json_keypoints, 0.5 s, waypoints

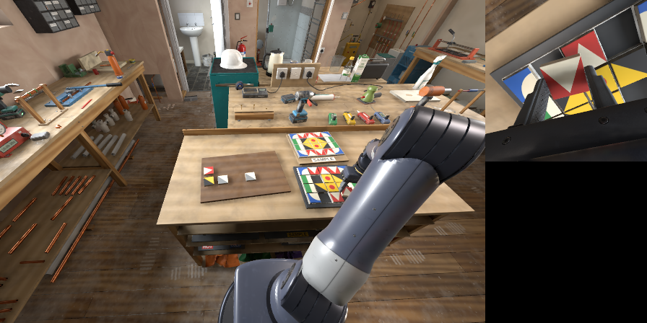R 424 -302 71, -1 0 -100, 18 98 0, 47. Base. Camera 21 152 674, 69 -1 -72, -1 -100 0
{"arm": {"points": [424.9, -302.4, 190.6, 418.3, -335.0, 70.5, 430.0, -269.1, 70.6]}, "base": [0.0, 0.0, 0.000]}

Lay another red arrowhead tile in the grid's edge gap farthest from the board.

{"arm": {"points": [421.9, -324.3, 173.0, 421.9, -355.0, 53.1, 420.1, -293.9, 53.0]}, "base": [-0.2, -0.2, 0.000]}
